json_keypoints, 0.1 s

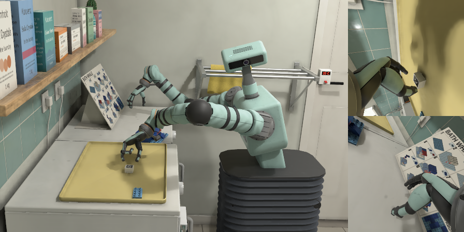R 640 -414 926, -1 0 -100, 86 51 -1, 64, tips 13 1 104, 18 78 105, 3 78 105. L 619 269 902, 3 71 -70, -100 5 0, 25, tips 12 -13 104, 13 -66 105, 5 -36 62. Base. Camera 497 1695 1527, -3 -95 -30, -100 2 4
{"right": {"points": [640.3, -414.2, 1046.1, 603.4, -435.6, 926.3, 675.7, -392.7, 925.9], "thumb": [13.0, 0.8, 104.1], "index": [18.1, 77.5, 105.5], "middle": [3.3, 77.6, 105.2]}, "left": {"points": [614.7, 183.3, 986.2, 596.4, 269.5, 901.7, 641.2, 267.5, 901.8], "thumb": [12.5, -13.4, 104.3], "index": [12.9, -65.5, 105.1], "middle": [4.7, -36.2, 62.0]}, "base": [0.0, 0.0, 0.000]}

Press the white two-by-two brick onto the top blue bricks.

{"right": {"points": [640.5, -414.2, 1046.1, 603.4, -435.6, 926.3, 676.0, -392.6, 925.8], "thumb": [12.3, 0.3, 103.9], "middle": [3.3, 77.4, 105.2]}, "left": {"points": [614.8, 183.5, 986.6, 596.4, 269.5, 902.0, 641.1, 267.5, 902.0], "thumb": [12.5, -13.2, 104.3], "index": [12.6, -65.4, 105.7], "middle": [4.7, -36.3, 62.1]}, "base": [0.0, -0.2, 0.000]}
